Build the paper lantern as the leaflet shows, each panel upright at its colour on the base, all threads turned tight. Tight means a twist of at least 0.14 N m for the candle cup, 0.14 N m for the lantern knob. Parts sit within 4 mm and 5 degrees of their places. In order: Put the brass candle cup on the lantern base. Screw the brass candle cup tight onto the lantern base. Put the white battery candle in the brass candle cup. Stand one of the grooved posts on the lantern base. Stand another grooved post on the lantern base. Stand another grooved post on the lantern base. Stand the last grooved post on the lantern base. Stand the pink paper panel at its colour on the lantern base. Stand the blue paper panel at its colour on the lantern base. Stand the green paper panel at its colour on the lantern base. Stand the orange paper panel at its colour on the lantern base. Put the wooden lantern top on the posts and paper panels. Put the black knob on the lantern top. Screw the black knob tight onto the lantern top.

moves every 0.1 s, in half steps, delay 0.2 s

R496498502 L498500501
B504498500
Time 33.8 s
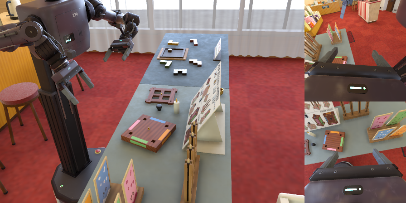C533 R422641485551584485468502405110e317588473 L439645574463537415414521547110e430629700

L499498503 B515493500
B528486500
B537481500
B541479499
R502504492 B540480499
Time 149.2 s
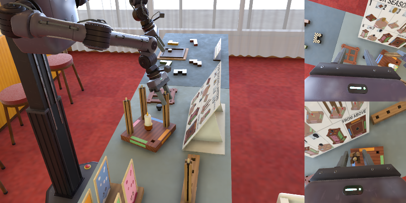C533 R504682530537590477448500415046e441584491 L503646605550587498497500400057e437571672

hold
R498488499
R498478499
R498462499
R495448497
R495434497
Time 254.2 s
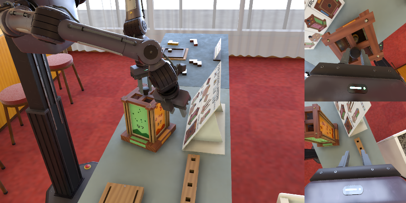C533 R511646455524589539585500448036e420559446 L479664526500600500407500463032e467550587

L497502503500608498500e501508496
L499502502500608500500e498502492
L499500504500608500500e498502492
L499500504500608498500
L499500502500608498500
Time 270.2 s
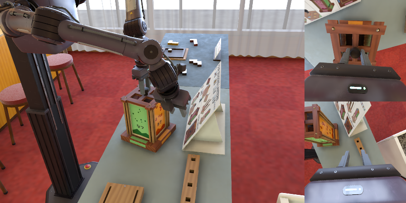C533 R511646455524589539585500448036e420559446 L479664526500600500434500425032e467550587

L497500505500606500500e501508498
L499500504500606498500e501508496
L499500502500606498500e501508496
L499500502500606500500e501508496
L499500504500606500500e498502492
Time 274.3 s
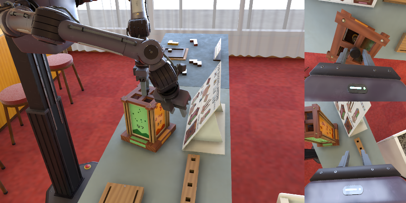C533 R511646455524589539585500448036e420559446 L479664526500600500490500401046e471567595

L499500504500462500500
hold
hold
L496498501500500498481
hold
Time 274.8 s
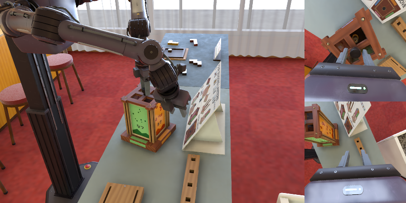C533 R511646455524589539585500448036e420559446 L479665526500600500536500407046e472568595

L499498502
hold
hold
hold
hold
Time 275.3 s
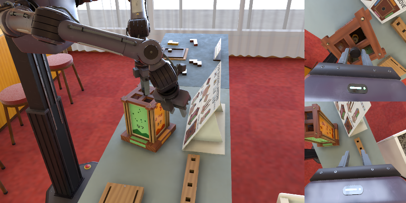C533 R511646454524589539585500448036e420559446 L479664526501600500536500407033e471568595

hold
L497498503500508500494
L497500503500524500500
L499500502500548500500
L499500502500574500500
L497500503500590500500
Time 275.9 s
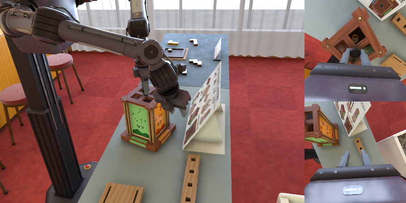C533 R511646455524589539585500448036e420559446 L479664526501600500523500403032e471567595

L497500505500596500500e493470481
L499500502500598500500
L499500502500596500500
L497500505502596500500
L497500505502596500500
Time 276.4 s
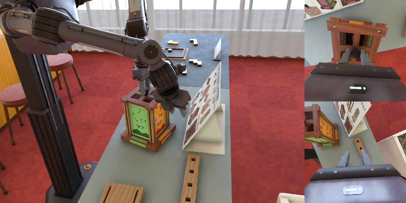C533 R511646455524589539585500448036e420560446 L479665526500600500441500419032e470560592

L499500502500596500500
L499498502500598498500
L499498502500598498500
L499498502500596500500
L499500502500596500500e494490485
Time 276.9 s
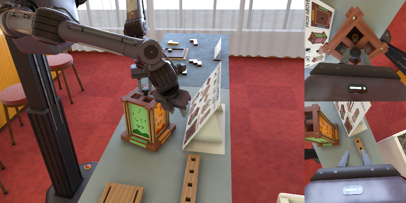C533 R511646455524589539585500448036e420560446 L479665526500600500400500498032e468553589

L499498502500596498500e501504496
L499498504500596498500e501506498
L499500504500598500500e499502494
L499500502500578500500
L497498503500538500504
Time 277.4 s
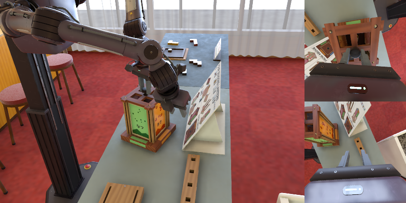C533 R511646454524589539585500448036e420559446 L479665526500600500436500577033e467550587

L497498503
hold
L499498502500502500500
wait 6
L496498501500502500528
hold
hold
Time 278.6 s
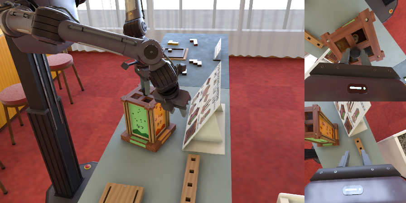C533 R511646454524589539585500448036e420559446 L479665526500600500458500591032e467549586

hold
L499498504
hold
hold
hold
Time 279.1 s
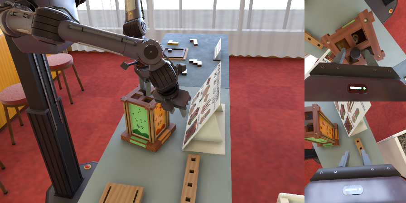C533 R511646454524589539585500448036e420559446 L479664526500600500458500591060e466549585

L499492502
L497482503
L497466503
L494452508498500499500
L486442518494500493500
L474440529489500488500
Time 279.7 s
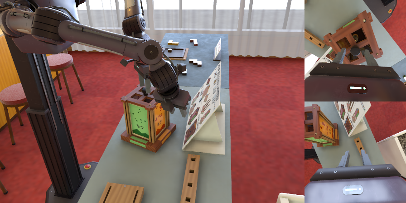C533 R511646454524589539585500448036e420559446 L478659526500600500458500591060e466546586

L461446542484500485500
L449454553482500484500
L442470559481500482500
L438486560481500482500
L442496557487500487500
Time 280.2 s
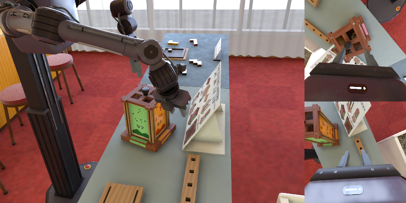C533 R511646455524589539585500448036e420559446 L469645536513598487459518590060e464534604

L451498551492500492500
L464500538
L475500525
hold
L495498505
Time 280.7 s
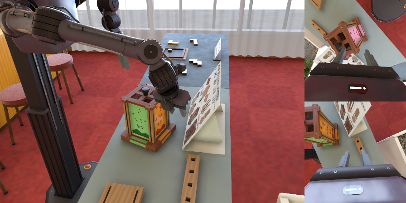C533 R511646455524589539585500448036e420559446 L456644549522595477462530587060e463532618

hold
hold
hold
hold
hold
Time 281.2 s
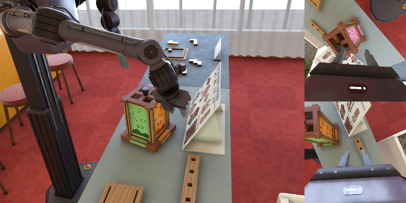C533 R511646455524589539585500448036e420559446 L456644549522595478462529588060e462532619

hold
hold
hold
hold
hold
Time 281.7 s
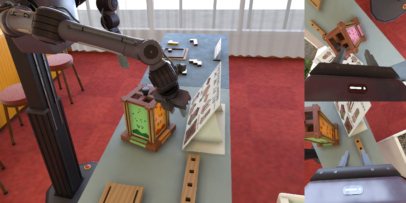C533 R511646455524589539585500448036e420559446 L456644549522595478462529588060e462532619

done
